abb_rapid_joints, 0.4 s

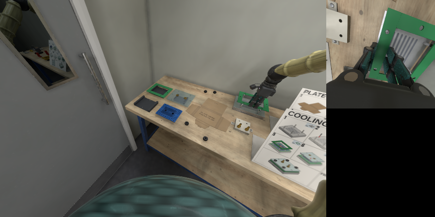R joints 145 38 -7 91 -34 -51 114, 720 -607 92, 0 1 -100, 86 -51 0, 28. Torso joints 594. Base. Camera 133 2 596, 72 3 -70, 4 -100 0
MoveAbsJ [145.1,37.9,-6.6,90.6,-33.8,-50.7,114.3], vmax, fine, tool0;
g_MoveTo 27.5;
Set_torso [594.0];
Set_base [0.0,0.0,0.0];

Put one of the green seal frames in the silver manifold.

MoveAbsJ [144.5,38.5,-6.1,91.0,-34.9,-49.9,115.1], vmax, fine, tool0;
g_MoveTo 0.3;
